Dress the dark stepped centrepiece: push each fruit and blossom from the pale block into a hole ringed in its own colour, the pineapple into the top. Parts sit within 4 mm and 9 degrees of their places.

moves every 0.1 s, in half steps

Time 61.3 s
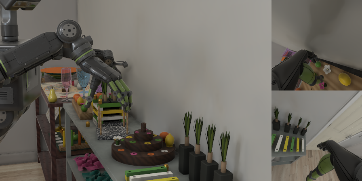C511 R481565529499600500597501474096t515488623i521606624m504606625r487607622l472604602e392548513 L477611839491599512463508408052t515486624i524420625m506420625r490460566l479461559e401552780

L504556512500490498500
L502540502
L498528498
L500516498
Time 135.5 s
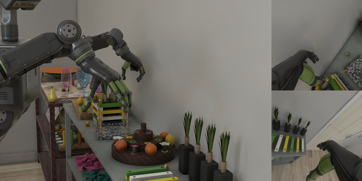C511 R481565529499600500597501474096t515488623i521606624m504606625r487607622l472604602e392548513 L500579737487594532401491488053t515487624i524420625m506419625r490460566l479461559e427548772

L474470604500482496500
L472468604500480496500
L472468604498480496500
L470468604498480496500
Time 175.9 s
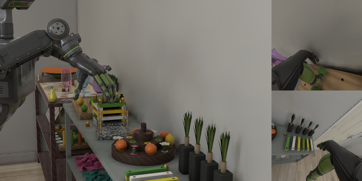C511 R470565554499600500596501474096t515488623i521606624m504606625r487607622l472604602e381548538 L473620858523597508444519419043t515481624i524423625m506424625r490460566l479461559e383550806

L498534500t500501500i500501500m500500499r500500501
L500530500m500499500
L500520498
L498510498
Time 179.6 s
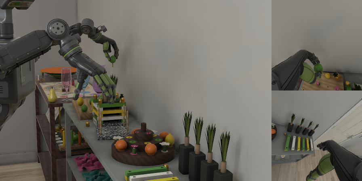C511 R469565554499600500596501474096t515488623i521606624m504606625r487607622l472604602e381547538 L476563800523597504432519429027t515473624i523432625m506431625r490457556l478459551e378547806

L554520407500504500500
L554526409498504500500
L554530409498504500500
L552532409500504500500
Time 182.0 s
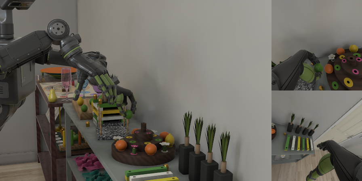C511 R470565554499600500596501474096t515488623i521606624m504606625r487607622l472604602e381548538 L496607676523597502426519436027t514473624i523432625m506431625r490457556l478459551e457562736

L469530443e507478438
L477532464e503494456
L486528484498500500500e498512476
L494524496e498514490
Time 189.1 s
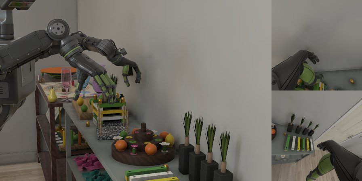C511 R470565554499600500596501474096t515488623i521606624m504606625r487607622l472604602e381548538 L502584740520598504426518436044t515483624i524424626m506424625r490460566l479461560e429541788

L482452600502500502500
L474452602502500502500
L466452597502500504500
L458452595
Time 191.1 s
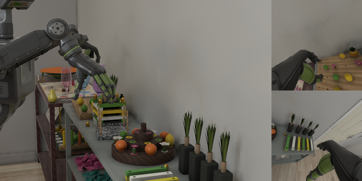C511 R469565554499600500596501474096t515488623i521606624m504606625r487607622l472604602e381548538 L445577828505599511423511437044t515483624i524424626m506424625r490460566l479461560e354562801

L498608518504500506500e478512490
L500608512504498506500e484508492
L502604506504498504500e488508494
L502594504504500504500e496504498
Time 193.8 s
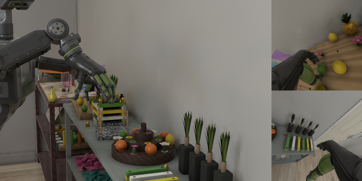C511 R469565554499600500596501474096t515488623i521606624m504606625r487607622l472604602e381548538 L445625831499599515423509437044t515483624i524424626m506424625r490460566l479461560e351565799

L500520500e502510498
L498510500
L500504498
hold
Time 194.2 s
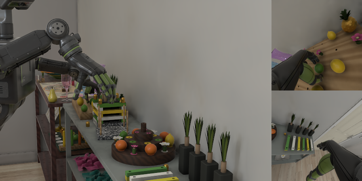C511 R469565554499600500596501474096t515488623i521606624m504606625r487607622l472604602e381548538 L445627831499599515423509437044t515483624i524424626m506424625r490460566l479461560e352566799

hold
L500498500
hold
Lt500494500i500506500m500506500
Lt500488500i500512500m500512500
L500500500500502500500t500488500
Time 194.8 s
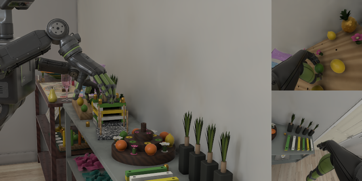C511 R469565554499600500596501474096t515488623i521606624m504606625r487607622l472604602e381548538 L445627831499599515423509437033t515478625i524430626m506429625r490460566l479461560e352566799

Lt501490498i499505499m500504499r500500499l500500499
Lt503475492i498511496m500509496r500500497l501500498
L500500500t504463484i497517493m500515492l501500497
Lt504466486r500500497
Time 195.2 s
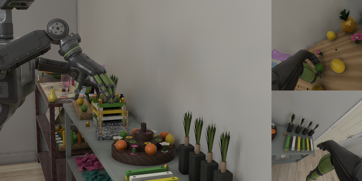C511 R469565554499600500596501474096t515488623i521606624m504606625r487607622l472604602e381548538 L445627831499599515423509437026t515473624i524432625m506432625r490460563l479461557e352566799

Lt504464485i498521494m499518493r500500497l501500497
L502496500m499518493r500500497
L502490500t504465485i497520494r500500497l501499498
L500480500t503468487i497517494m500515494r500500497l500500498
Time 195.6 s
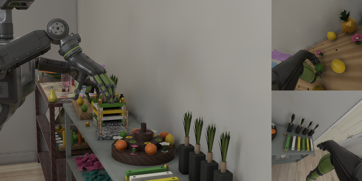C511 R469565554499600500596501474096t515488623i521606624m504606625r487607622l472604602e381548538 L445626831499599515423509437026t515473624i524433626m506433625r490460560l480461554e352566799

L500468500t502472490i497515495m500513495l500500498
L502456498t502475492i498513496m500512496r500499498l500500498
L508442490500502500500t502477493m499511496
L516430480500506500500t502479493i498512496m499510496r499499498l500499499e508492504
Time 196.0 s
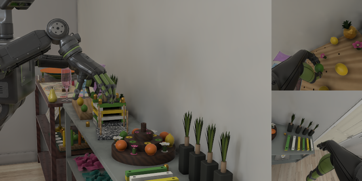C511 R469565554499600500596501474096t515488623i521606624m504606625r487607622l472604602e381548538 L445617830500599515422509438026t515474624i524433626m506432625r491459558l479461552e351564799

L531422467500510500500t502480494i498511497r499499499e520494508
L545420451500514500500m500509497l500499499e536486515
L555420443500514500500t502476492i498513496m500511496r500499499l500499499e548480519
L561424443500514502500t503473491i498514496m500512496r500499499e560482519
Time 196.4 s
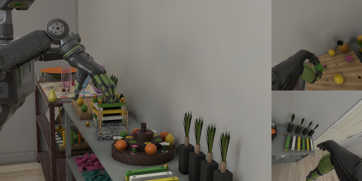C511 R469565554499600500596501474096t515488623i521606624m504606625r487607622l472604602e381548538 L455599820501599515416509446027t515474624i524433625m506433625r490458556l478459551e357562802

L565426443500514500500t503472490i498515495m500513495r500499499l500499499
L567428447500514500500t503471490
L569430453500512500500r500499500
L573428455500512500500
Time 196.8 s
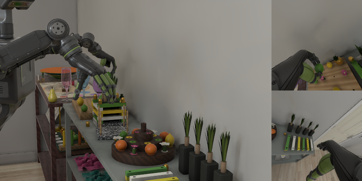C511 R470565554499600500596501474096t515488623i521606624m504606625r487607622l472604602e381548538 L468585810502599515412509454026t515474624i525433625m506433625r490457556l478458551e372555806

L573432449500512500500
L569440439500512500500t503472490i497514496
L561456423500512500500
L552470411500512500500t503473491m500512495
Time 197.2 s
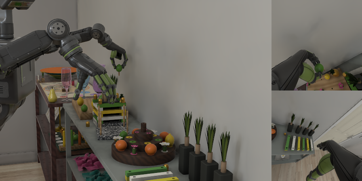C511 R470565554499600500596501474096t515488623i521606624m504606625r487607622l472604602e381548538 L485572795503599515408508463026t515474624i524433625m506433625r490457556l478458550e389546805

L542484401500510498500
L534492395498510498500
L526500394498510500500t503474492i498514496e560470479
L524502392500510500500m499511496e562468475
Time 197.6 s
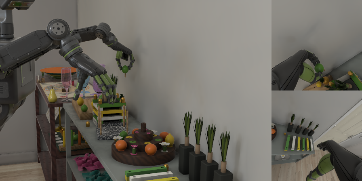C511 R470565554499600500596501474096t515488623i521606624m504606625r487607622l472604602e381548538 L493571772504599514405509470027t515474624i524433625m507433625r490457556l478458550e403540802

L520504392500510500500e563470471
L518508390500510500500t502475492i498513496e567472465
L516510390500508500500e569478461
L516512392498508500500e569478455
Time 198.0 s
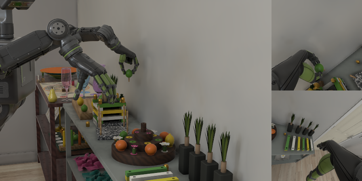C511 R470565554499600500596501474096t515488623i521606624m504606625r487607622l472604602e381548538 L497573748505599514403509476026t515474624i524433625m506433625r490457556l478458550e418534794

L516514394498508500500e567478449
L514514394500508498500
L512516394500508498500
L514516394498508500500
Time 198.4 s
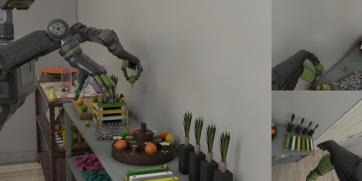C511 R470565554499600500596501474096t515488623i521606624m504606625r487607622l472604602e381548538 L501577725507599514402509482026t515474624i524433625m506433625r490457556l478458550e433530782

L512520394498508500500e563494425
L512522394500506500500e559492419
L512524396500506500500e555498415
L510526396500506500500e549504415
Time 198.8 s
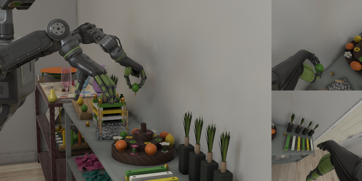C511 R470565554499600500596501474096t515488623i521606624m504606625r487607622l472604602e381548538 L504582702506599514401508487026t515474624i524433625m506433625r490457556l478458550e446529765

L510530398498506498500
L510534400498506498500
L510540402
L510544404500504500500e528522404
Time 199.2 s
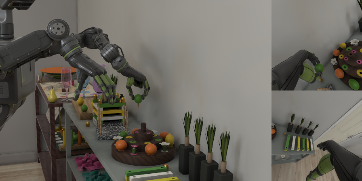C511 R470565554499600500596501474096t515488623i521606624m504606625r487607622l472604602e381548538 L507591680507599513401508490026t515474624i524433625m506433625r490457556l478458550e455533746

L507550416500504498500
L505556430498504498500
L503556456
L500550478
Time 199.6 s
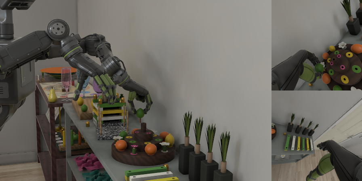C511 R470565554499600500596501474096t515488623i521606624m504606625r487607622l472604602e381548538 L509603666508599513401509492026t515474624i524433625m506433625r490457556l478458550e458540731

L498538494
L498526500t501475492
L498516502
L498508502
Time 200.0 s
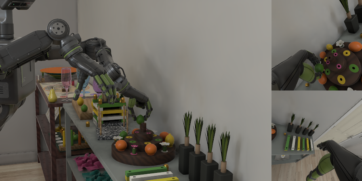C511 R470565554499600500596501474096t515488623i521606624m504606625r487607622l472604602e381548538 L509608666508599513401509492026t515474624i524433625m506433625r490457556l478458550e458544730

L498504502
hold
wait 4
L496496504
L496496506
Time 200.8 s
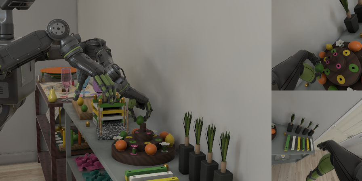C511 R470565554499600500596501474096t515488623i521606624m504606625r487607622l472604602e381548538 L509609666508599513401509492026t514474624i524433625m506433625r490457556l478458550e459545730

hold
hold
hold
L498500500
L496504500
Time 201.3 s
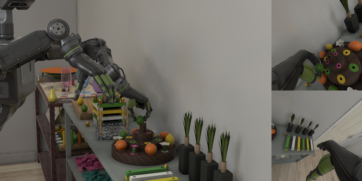C511 R470565554499600500596501474096t515488623i521606624m504606625r487607622l472604602e381548538 L509609666508599513401509492026t514474624i524433625m506433625r490457556l478458550e459545730

L494508502
L494508502
L496508502e500500494
L498508502
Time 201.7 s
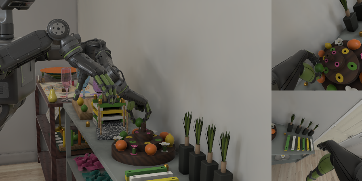C511 R470565554499600500596501474096t515488623i521606624m504606625r487607622l472604602e381548538 L508611666508599513401509492026t514474624i524433625m506433625r490457556l478458550e459546730

L498508502
L498510502
L498508502
L498508502
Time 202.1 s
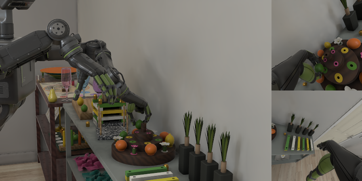C511 R470565554499600500596501474096t515488623i521606624m504606625r487607622l472604602e381548538 L508614666508599513401509492026t514474624i524433625m506433625r490457556l478458550e459547729

L498508502
L498510502
L498510502
L498510504
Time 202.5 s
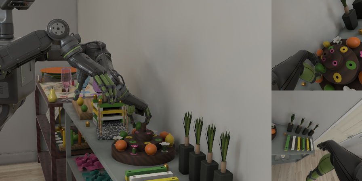C511 R470565554499600500596501474096t515488623i521606624m504606625r487607622l472604602e381548538 L508616666508599513401509492026t514474624i524433625m506433625r490457556l478458550e459548729

L498510504
L500512502
L498512502
L498510502
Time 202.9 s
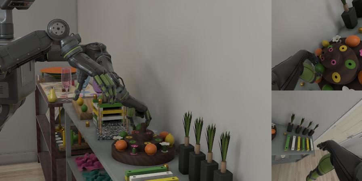C511 R470565554499600500596501474096t515488623i521606624m504606625r487607622l472604602e381548538 L508618666508599513401509492026t514474624i524433625m506433625r490457556l478458550e459550729

L498510502
L498510502
L498510504
L498498502
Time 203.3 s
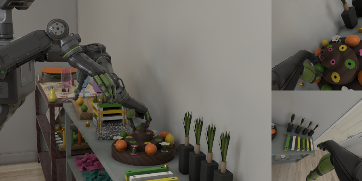C511 R469565554499600500596501474096t515488623i521606624m504606625r487607622l472604602e381548538 L508619666508599512401509492026t514474624i524433625m506432625r490457556l478458550e459551729

hold
hold
Lt503474491m500512495
hold
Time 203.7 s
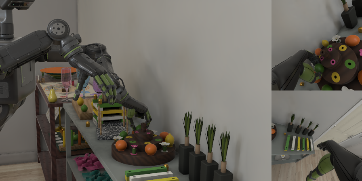C511 R470565554499600500596501474096t515488623i521606624m504606625r487607622l472604602e381548538 L508619666508599513401509492026t514474624i524433625m506432625r490457556l478458550e459551729

hold
L498498504t502478493i499512497m500510496
Lt501491498i499505499m500504499
Lt500501500i500499500m500499500
Lt500503500i499497500m500497500
Lt500504500i500495500m500496500
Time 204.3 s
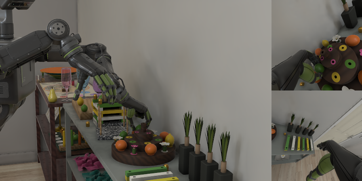C511 R470565554499600500596501474096t515488623i521606624m504606625r487607622l472604602e381548538 L508619666508599513401509492031t514476624i524431626m506431625r490457556l478458550e459551729

L498496502t500509500i500492500m500492500r500502503l500501503
L498488502t501507500m500494500r500503504
L498476502t501504500i500497500r500502506l501502506
L498464502l501501503
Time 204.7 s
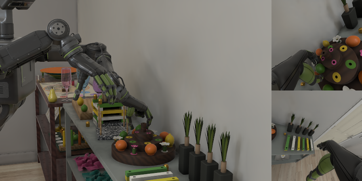C511 R470565554499600500596501474096t515488623i521606624m504606625r487607622l472604602e381548538 L508618666508599513401509492045t515483624i524423626m506424625r490459559l478459553e459549729

L498454504t500499500m501500500
L498440512502500500500r500500502l500500502
L496430524r500500502e498458518
L493424548502498500500r500500502e493452540
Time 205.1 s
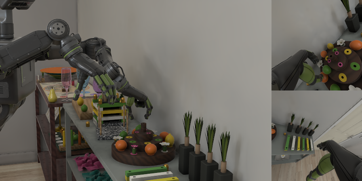C511 R470565554499600500596501474096t515488623i521606624m504606625r487607622l472604602e381547538 L508605668508599513401509492044t515482624i524424626m507423625r490460564l478461557e458543732

L489424570r500500502l500500502e487452564
L486434588504500502500r500500502e481458578
L484438594e475464584
L482448598504500500500e469470585
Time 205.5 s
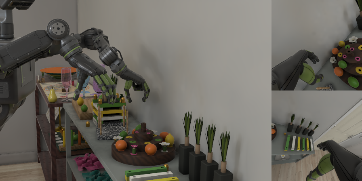C511 R470565554499600500596501474096t515488623i521606624m504606625r487607622l472604602e381547538 L506592682508599515401509492044t515482624i524424626m507423625r490460566l478461559e454534749

L482454600
L482460600504500502500
L482464602504500502500
L482466604e447490579
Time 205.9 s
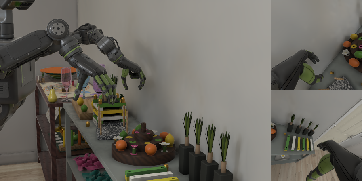C511 R470565554499600500596501474096t515488623i521606624m504606625r487607622l472604602e381547538 L502582706507598518401509492044t515482624i524424626m507423625r490460566l478461559e445530768

L482468604504500500500e441490577
L480470606
L480472606504500502500
L480472606
